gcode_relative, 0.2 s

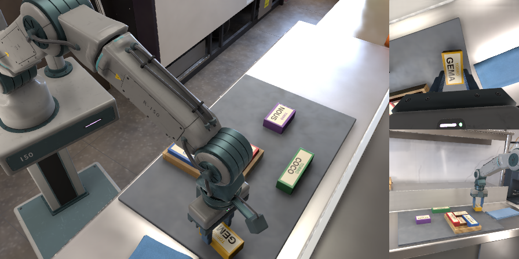R 685 152 58, 0 -2 -100, 5 -100 2, 44. Camera 911 -83 680, -54 44 -72, 64 77 -1

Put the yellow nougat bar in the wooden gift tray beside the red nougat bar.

G91 G1 X-27.1 Y15.8 Z26.5 A0.1 B0.0 C11.9 S34.1
